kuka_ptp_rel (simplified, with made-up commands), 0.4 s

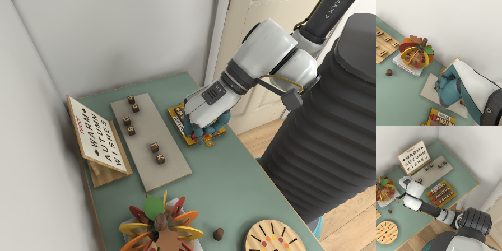R joints 3 10 123 -9 -93 30, 413 -316 199, 0 0 -100, 86 -51 0, 0, tips 21 44 80, 17 48 125, 6 44 74, -10 40 66, -22 39 60. Torso joints 438. Base. Camera 686 -211 597, -56 -29 -78, -55 83 8

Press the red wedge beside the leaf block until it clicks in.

PTP_REL {A1 3.06, A2 -3.14, A3 -3.15, A4 -2.52, A5 0.27, A6 -1.94}
